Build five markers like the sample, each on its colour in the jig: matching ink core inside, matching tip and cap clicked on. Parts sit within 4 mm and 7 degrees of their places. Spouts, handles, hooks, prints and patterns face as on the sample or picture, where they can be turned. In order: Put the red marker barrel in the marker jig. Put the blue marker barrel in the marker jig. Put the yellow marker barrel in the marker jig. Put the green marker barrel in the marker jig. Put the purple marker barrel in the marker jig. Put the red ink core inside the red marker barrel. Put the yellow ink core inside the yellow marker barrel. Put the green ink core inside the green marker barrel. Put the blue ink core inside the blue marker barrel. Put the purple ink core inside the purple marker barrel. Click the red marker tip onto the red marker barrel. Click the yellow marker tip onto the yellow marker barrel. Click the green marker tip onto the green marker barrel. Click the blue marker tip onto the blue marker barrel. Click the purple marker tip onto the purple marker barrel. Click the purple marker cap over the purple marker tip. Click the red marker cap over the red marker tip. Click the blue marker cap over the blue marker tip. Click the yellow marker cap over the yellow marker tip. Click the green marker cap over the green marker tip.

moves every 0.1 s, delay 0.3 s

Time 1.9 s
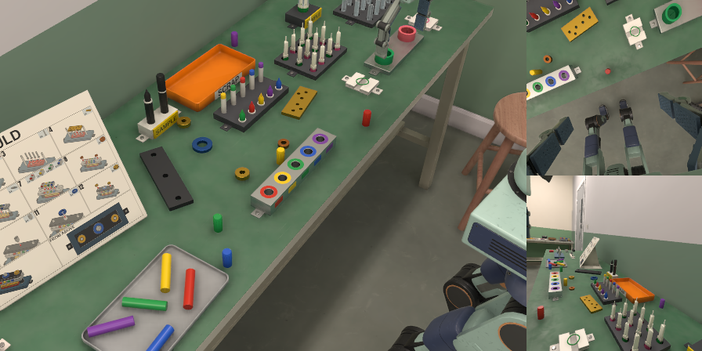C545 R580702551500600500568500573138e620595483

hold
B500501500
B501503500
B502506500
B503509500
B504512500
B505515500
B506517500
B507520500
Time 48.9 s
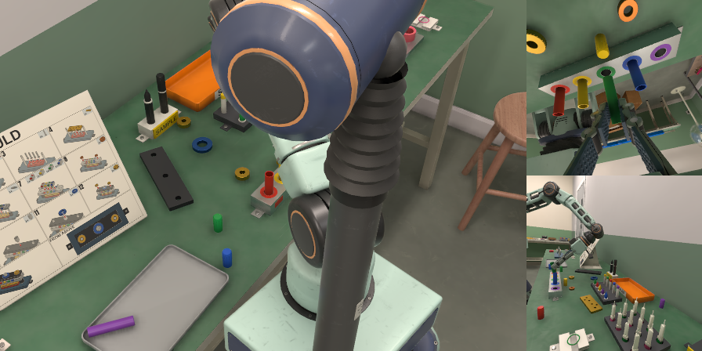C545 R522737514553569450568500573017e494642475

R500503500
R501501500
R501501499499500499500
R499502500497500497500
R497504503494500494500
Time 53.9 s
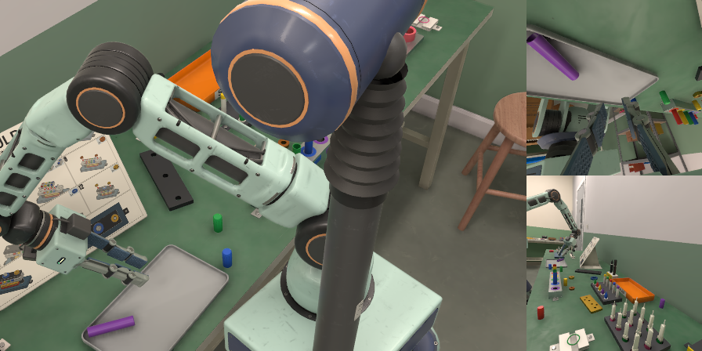C545 R443744426571569514479501598030e454630413

R485512479501497499500
R493509490500498500500
R497506496500499500500
hold
hold
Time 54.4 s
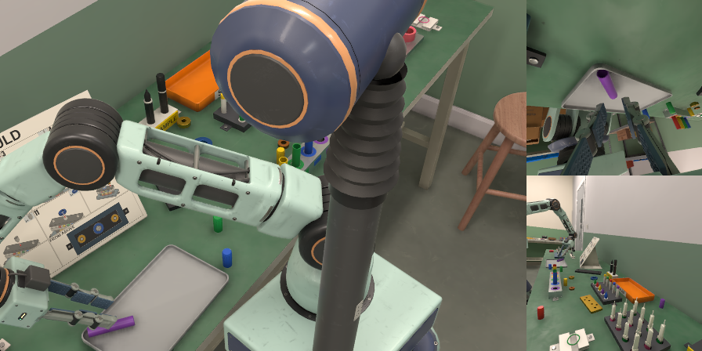C545 R431750410571567522470500595030e446643401

hold
R501505502
R502510503
R502515502
R501517501
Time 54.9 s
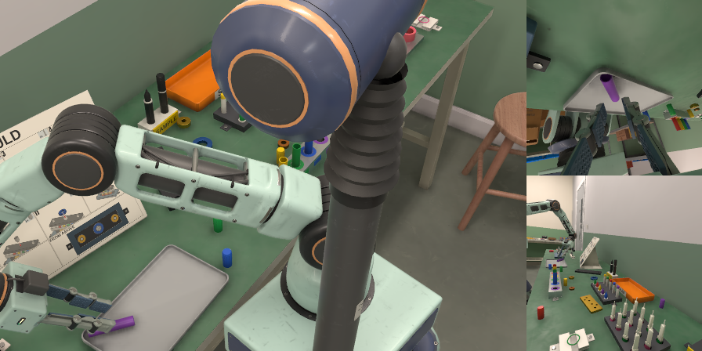C545 R431751409571567523469500595030e445645400

R500514500
R500508500
hold
hold
R500500500500499500478
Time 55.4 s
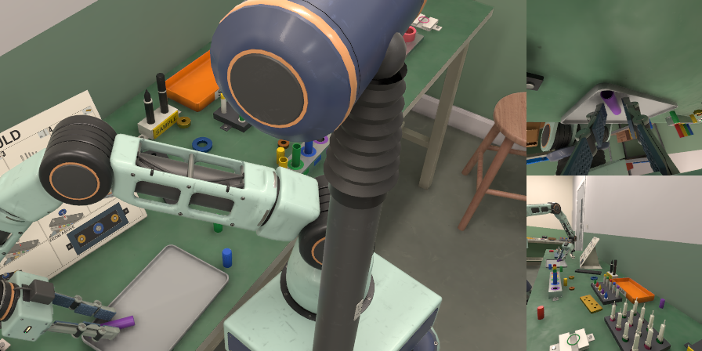C545 R432759410571567523470500595030e443649400

hold
hold
hold
hold
hold
hold
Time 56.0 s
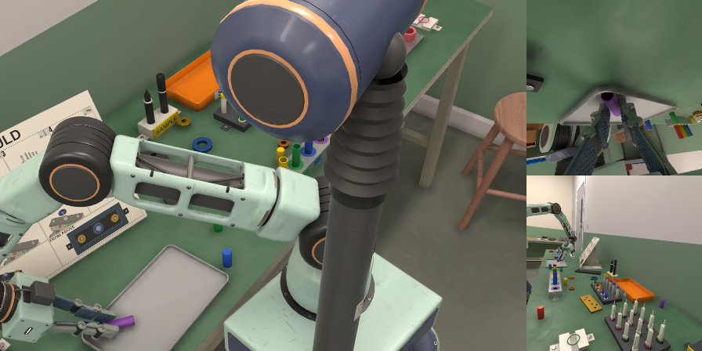C545 R432759410571567523469500595018e443650400

hold
R500495500
R500490500499500501500
R500489500498499502500
R500491501497498504500
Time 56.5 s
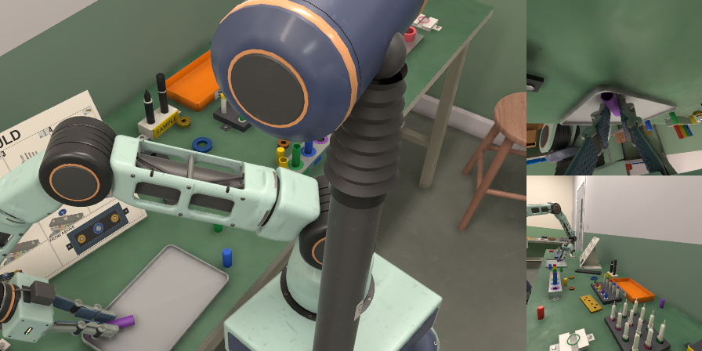C545 R432759410571567523469500595017e443650400

R499490502494496507500
R499487503492495510500
R498485505491494512500
R497485508490493512500
R496486510489492512500
